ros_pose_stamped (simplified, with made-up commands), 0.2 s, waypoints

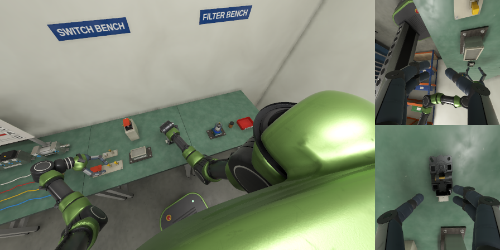R 600 -156 859, -1 0 -100, -99 13 1, 55, tips 0 -35 145, 12 37 146, -12 37 146. L 534 276 987, -38 -60 -71, 84 -54 0, 29, tips 0 24 145, 12 -23 146, -12 -23 146. Base. Camera 97 -35 1732, 49 -29 -82, -51 -86 0
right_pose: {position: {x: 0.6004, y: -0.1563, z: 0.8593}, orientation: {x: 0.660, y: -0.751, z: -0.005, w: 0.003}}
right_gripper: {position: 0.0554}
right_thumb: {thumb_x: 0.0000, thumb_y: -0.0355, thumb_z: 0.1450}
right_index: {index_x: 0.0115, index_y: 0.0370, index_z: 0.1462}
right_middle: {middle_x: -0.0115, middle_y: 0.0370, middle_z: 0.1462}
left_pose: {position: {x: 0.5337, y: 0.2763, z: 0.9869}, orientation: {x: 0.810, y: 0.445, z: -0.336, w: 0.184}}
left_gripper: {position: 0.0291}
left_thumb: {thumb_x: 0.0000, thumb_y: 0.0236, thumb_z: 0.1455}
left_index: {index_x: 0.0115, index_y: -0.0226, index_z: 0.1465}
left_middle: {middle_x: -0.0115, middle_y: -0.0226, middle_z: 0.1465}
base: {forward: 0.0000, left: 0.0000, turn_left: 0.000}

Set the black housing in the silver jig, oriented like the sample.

right_pose: {position: {x: 0.5868, y: -0.1603, z: 0.8328}, orientation: {x: 0.656, y: -0.754, z: -0.006, w: 0.004}}
right_gripper: {position: 0.0636}
right_thumb: {thumb_x: 0.0000, thumb_y: -0.0413, thumb_z: 0.1458}
right_index: {index_x: 0.0115, index_y: 0.0399, index_z: 0.1471}
right_middle: {middle_x: -0.0115, middle_y: 0.0399, middle_z: 0.1471}
left_pose: {position: {x: 0.5335, y: 0.2762, z: 0.9869}, orientation: {x: 0.810, y: 0.445, z: -0.336, w: 0.184}}
left_gripper: {position: 0.0296}
left_thumb: {thumb_x: 0.0000, thumb_y: 0.0240, thumb_z: 0.1453}
left_index: {index_x: 0.0115, index_y: -0.0229, index_z: 0.1466}
left_middle: {middle_x: -0.0115, middle_y: -0.0229, middle_z: 0.1466}
base: {forward: -0.0001, left: -0.0002, turn_left: 0.000}
